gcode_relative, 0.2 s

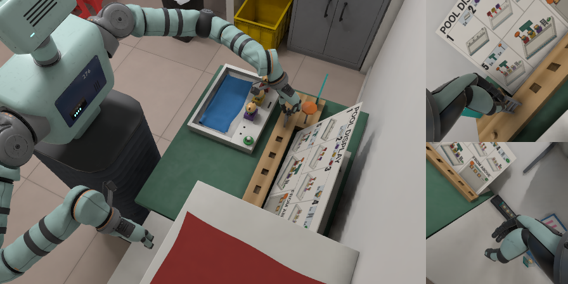R 424 -263 151, 0 0 -100, 100 0 0, 24, tips 12 21 104, 18 58 105, 4 58 105. L 627 317 94, 0 0 -100, -100 8 0, 3, tips 13 -30 105, 18 -46 106, 3 -45 105. Base. Camera 755 -372 1056, -27 43 -86, 90 44 -6

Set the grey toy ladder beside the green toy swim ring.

T1 G91 G1 X0.0 Y0.0 Z0.0 A0.0 B0.0 C0.0 S24.9
T2 G91 G1 X0.1 Y-0.2 Z5.7 A0.0 B0.0 C0.0 S0.0
T2 M100 (thumb) 1.0 -4.6 -1.8
T2 M100 (index) 0.1 2.7 -1.7
T2 M100 (middle) 0.0 1.4 -0.9
